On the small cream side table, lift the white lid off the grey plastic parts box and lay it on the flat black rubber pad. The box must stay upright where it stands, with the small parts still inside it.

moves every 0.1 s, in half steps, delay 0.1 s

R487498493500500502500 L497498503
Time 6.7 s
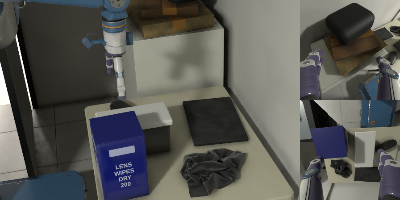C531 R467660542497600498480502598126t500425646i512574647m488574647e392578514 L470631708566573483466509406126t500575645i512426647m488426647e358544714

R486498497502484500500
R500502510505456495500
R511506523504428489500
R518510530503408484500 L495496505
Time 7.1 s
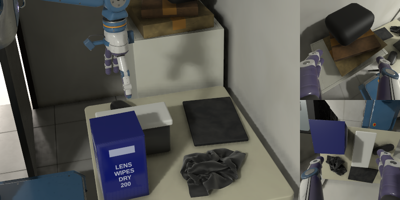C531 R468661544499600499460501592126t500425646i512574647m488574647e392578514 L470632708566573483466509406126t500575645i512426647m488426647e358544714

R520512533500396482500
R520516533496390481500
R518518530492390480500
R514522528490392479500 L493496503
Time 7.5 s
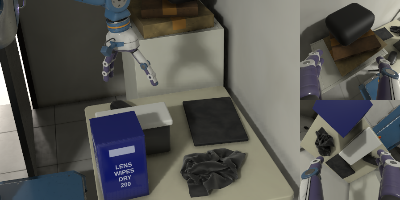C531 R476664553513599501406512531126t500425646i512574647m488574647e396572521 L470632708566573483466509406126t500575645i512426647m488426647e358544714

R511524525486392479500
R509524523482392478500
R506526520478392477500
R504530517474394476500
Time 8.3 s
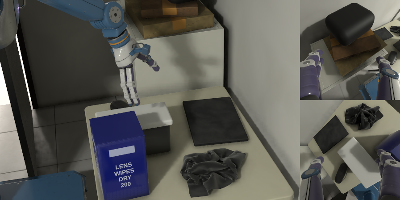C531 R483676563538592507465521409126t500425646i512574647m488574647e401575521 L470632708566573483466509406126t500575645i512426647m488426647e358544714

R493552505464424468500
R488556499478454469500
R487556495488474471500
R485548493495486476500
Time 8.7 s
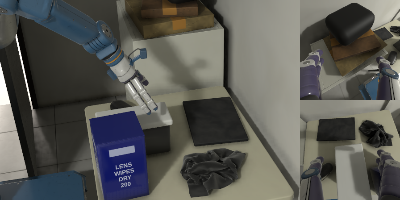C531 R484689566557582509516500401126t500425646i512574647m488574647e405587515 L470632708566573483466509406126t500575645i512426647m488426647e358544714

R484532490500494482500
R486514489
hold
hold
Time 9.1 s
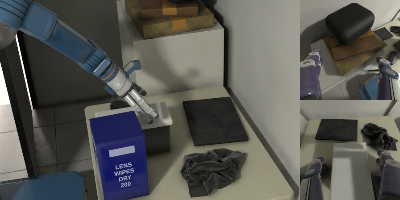C531 R483695566562577511519499402126t500425646i512574647m488574647e406592514 L470632708566573483466509406126t500575645i512426647m488426647e358544714

R493490486
hold
hold
hold
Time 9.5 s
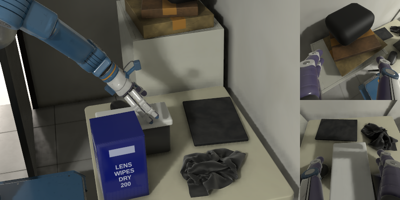C531 R483695566562577511518499402126t500425646i512574647m488574647e407592514 L470632708566573483466509406126t500575645i512426647m488426647e358544714

R491490486500500498500
R487496485
R479508483503500497500
R471520482
R467526481
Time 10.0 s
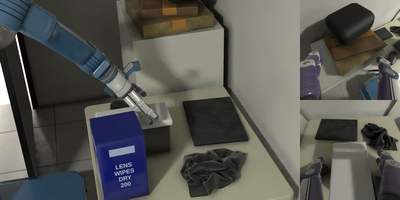C531 R482697566564576512519500402126t500425646i512574647m488574647e405596512 L470632709566573483466509406126t500575645i512426647m488426647e358544714

R467524481t500502500i500499500m500499500
R473516484t500509503i500493502m500493502
R479508485t500503501i500499501m500499501
Rt500511503i500492502m500492502
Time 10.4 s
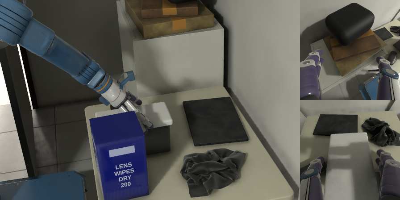C531 R478703565564576512519500402124t500430647i512570648m488570648e406600511 L470632708566573483466509406126t500575645i512426647m488426647e358544714

Rt500499499i500501499m500501499
R489490485t500507502i500493502m500493502
Rt500498497i500500498m500500498
hold
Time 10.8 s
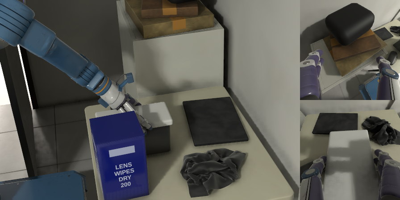C531 R478704565564576512519500402118t500433648i512568648m488568648e406600511 L470632708566573483466509406126t500575645i512426647m488426647e358544714

Rt500493498i500501498m500501498
Ri500498499m500498499
Ri500496500m500496500
Ri500496500m500496500
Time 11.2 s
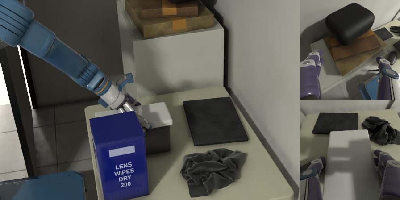C531 R478704565564576512519500402119t500428646i512564647m488564647e406600511 L470632708566573483466509406126t500575645i512426647m488426647e358544714

Ri500496500m500496500
Ri500496500m500496500
Ri500496500m500496500
Ri500496500m500496500
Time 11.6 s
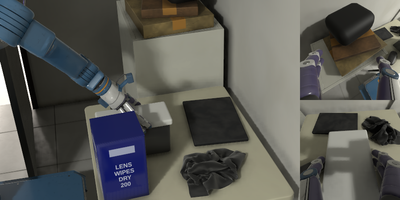C531 R478704565564576512519500402116t500428646i512560647m488560647e406600511 L470632708566573483466509406126t500575645i512426647m488426647e358544714

Ri500496500m500496500
Ri500495500m500495500
Ri500495500m500500499
Rt500511502i500495501m500494501
Rt500523504i500488501m500487501
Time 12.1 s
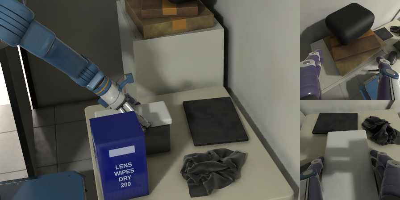C531 R478704565564576512519500402113t500427646i512556647m488557646e406600511 L470632708566573483466509406126t500575645i512426647m488426647e358544714

Rt500532504i500479501m500478501
Rt500527503i500477501m500477501
Rt500528502i500473500m500473500
Rt500527502
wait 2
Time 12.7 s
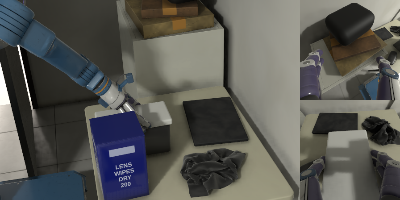C531 R478704565564576512519500402107t500434646i512557647m488557647e406600511 L470632708566573483466509406126t500575645i512426647m488426647e358544714

hold
R498466489
R508446493
R521440498
R527450500
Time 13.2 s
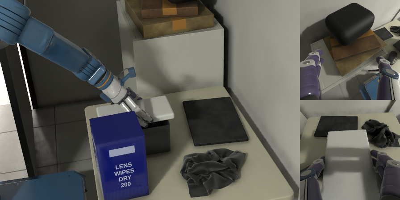C531 R480698566563576512519500402107t500433646i512557647m488557647e404599510 L470632708566573483466509406126t500575645i512426647m488426647e358544714

R526464502
R516476499502498500500
hold
R494488489502500498500
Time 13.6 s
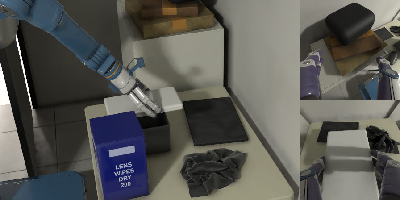C531 R487693569563577513520501402107t500433646i512557647m488557647e410587519 L471632709566573483466509406126t500575645i512426647m488426647e358544714

hold
hold
hold
hold
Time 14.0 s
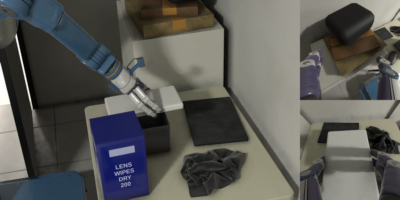C531 R487693569563576513519501402107t500433646i512557647m488557647e410588519 L470632708566573483466509406126t500575645i512426647m488426647e358544714

R489490485
R487490483
hold
hold
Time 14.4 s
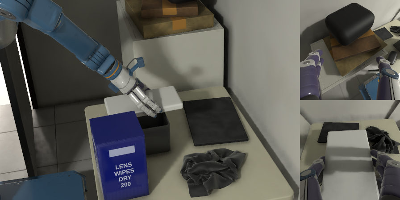C531 R486693568564576513519501402107t500433646i512557647m488557647e409589517 L470632708566573483466509406126t500575645i512426647m488426647e358544714

hold
R517490506498492500500
R540488521498482498500
R557490539500474498500
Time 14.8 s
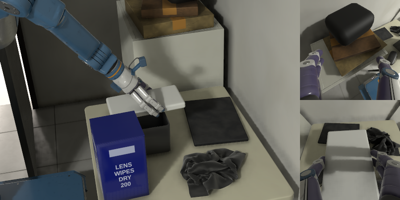C531 R490693570563576515523500403107t500433646i512557647m488557647e411587520 L470631708566573483466509406126t500575645i512426647m488426647e358544714

R560494546500470500500
R554496542500470502500
R540498533498474502500
R531500527500480500500
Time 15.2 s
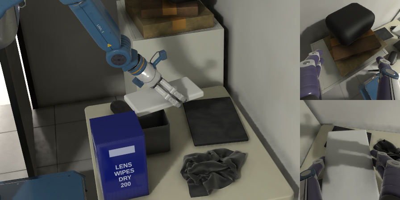C531 R505693580558576528543500410107t500433646i512557647m488557647e427579545 L471632709566573483466509406126t500575645i512426647m488426647e358544714

R531500529498480498500
R536502532498480498500
R543504536498476498500
R547506539498472498500
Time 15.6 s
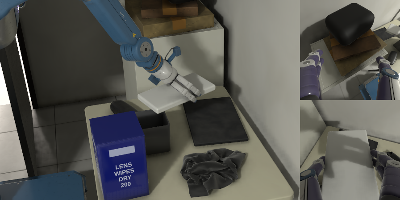C531 R515694587554576536557499418107t500433646i512557647m488557647e433582555 L470632708566573483466509406126t500575645i512426647m488426647e358544714

R551508540498466498500
R553508540498464498500
R550510535498462498500
R542510532498462498500
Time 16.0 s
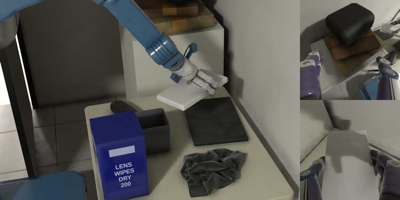C531 R525696595546577546573497432107t500433646i512557647m488557647e438589563 L470632708566573483466509406126t500575645i512426647m488426647e358544714

R535514526498462498500
R528516520498466498500
R515530516500474500500
R501544513500482502500
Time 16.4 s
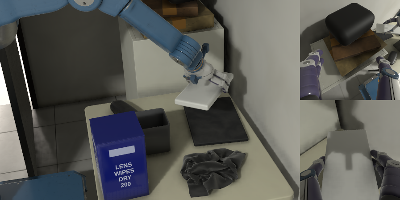C531 R534700600533577555588496453107t500433646i512557647m488557647e444603569 L470632708566573483466509406126t500575645i512426647m488426647e358544714

R490542508
R487530503500498500500
R484516499
hold
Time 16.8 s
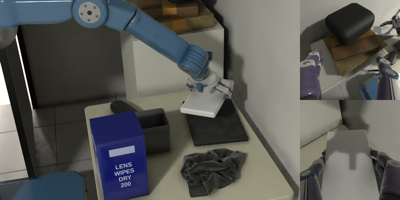C531 R535708602528578557591497459107t500433646i512557647m488557647e446616572 L470632708566573483466509406126t500575645i512426647m488426647e358544714

R480500498
R478500499502502500500
R478502499
R476504499
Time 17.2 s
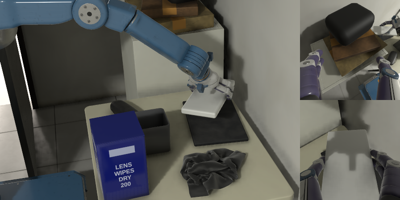C531 R536708602530577557591496458107t500433646i512557647m488557647e446617572 L470632708566573483466509406126t500575645i512426647m488426647e358544714

hold
R476512499e500570510 L495504503e548518496
R475528501e500588510 L495520503e548534496
R477544501e500604510 L493538503e547548498
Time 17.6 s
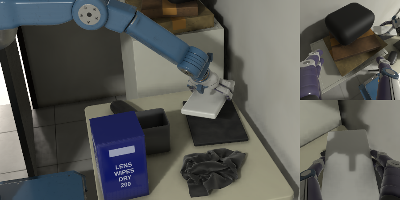C531 R535710602530577557591496458107t500433646i512557647m488557647e446620572 L470634708566573483466509406126t500575645i512426647m488426647e359546714

R482552500500500502500e498616510 L495548503e549556498
R482554498e498618510 L495550505e549556498
R480548500e498610510 L493544505e547556498
R480540500500500500500e498602508 L493538503e544552497
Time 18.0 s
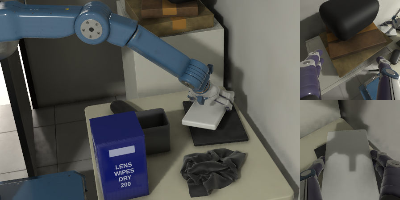C531 R536721602529577557591497458107t500433646i512557647m488557647e446631572 L470645708566573483466509406126t500575645i512426647m488426647e359556714

R482532500e498594508 L493530503e542550493
R480522498e498582508 L493520503e539544492
hold
hold
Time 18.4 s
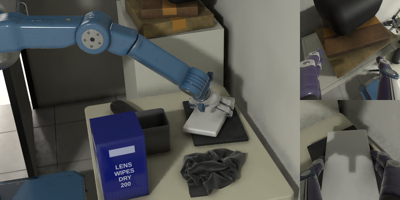C531 R536725602530577557591495458107t500433646i512557647m488557647e446636572 L470650708566573483466509406126t500575645i512426647m488426647e359561714

hold
R477504501
hold
R477506501t500516503i500486501m500486501
Rt500501500i500499500m500499500
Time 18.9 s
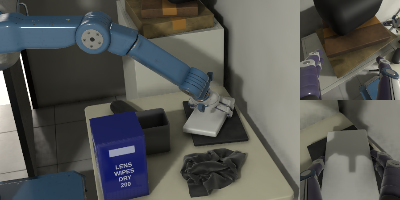C531 R536725602530577556591495458107t500433646i512557647m488557647e446636572 L470649708566573483466509406126t500575645i512426647m488426647e358562714

Rt500498500i500502500m500502500
Rt500497500i500504500m500504500
Rt500493500i500511500m500512500
Rt500495500i500511500m500513500
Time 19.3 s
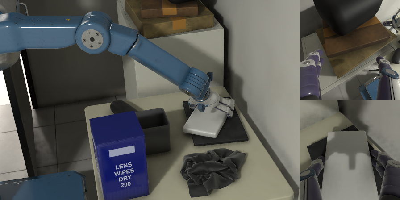C531 R536725602530577556591495458114t500429645i512560647m488560647e446636572 L470649708566573483466509406126t500575645i512426647m488426647e358562714

Rt500499500i500507500m500512499
Rt500504500m500507499
R480488498t500499500i500504500m500505499
R482462496m500502500
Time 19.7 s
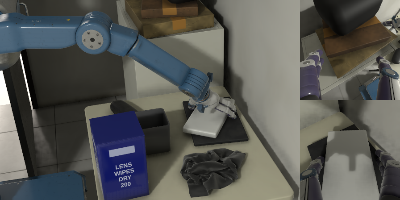C531 R536725602530577557591496458126t500427645i512570647m488574646e446636572 L470649708566573483466509406126t500575645i512426647m488426647e359562714

R482434488500500500500m500499501
R474420476500500500500i500501500
R468422467
R468436460
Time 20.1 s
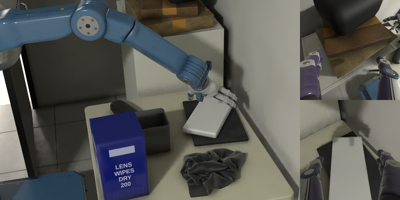C531 R534712599531577557591495458126t500424645i512574646m488574646e445624569 L470649708566573483466509406126t500575645i512426647m488426647e359562714

R473456464
R482468471
R485482483
hold
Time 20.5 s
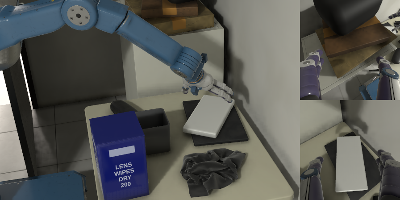C531 R530704592530577557591496458126t500424645i512574646m488574647e441613563 L470649708566573483466509406126t500575645i512426647m488426647e359562714

hold
R495498497
hold
hold
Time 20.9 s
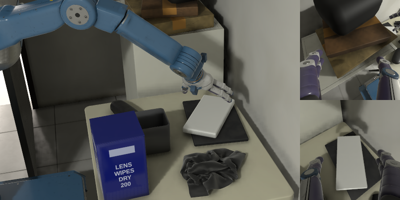C531 R530703592529577557591496459126t500424645i512574646m488574647e441613562 L470649708566573483466509406126t500575645i512426647m488426647e358562714

hold
hold
hold
hold
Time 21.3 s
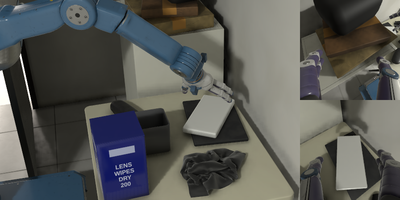C531 R530703592529577557591496459126t500424645i512574646m488574647e441613562 L470649708566573483466509406126t500575645i512426647m488426647e358562714

done
